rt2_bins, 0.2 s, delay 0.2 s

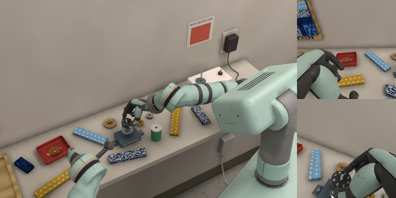R 558 -72 87, 18 53 -83, 94 -33 0, 20, tips 14 17 104, 12 61 105, 5 37 56. L 505 143 133, 13 -56 -82, -98 -22 0, 31, tips 13 -10 91, 13 -69 91, 5 -36 62. Camera -55 514 974, 49 -55 -68, -75 -66 0

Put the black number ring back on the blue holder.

0 128 128 128 128 128 128 187 128 127 128 128 131 128 128 128 128 128 128 128 128 128 128 157 128 128 128 128 128 128 128 128 128
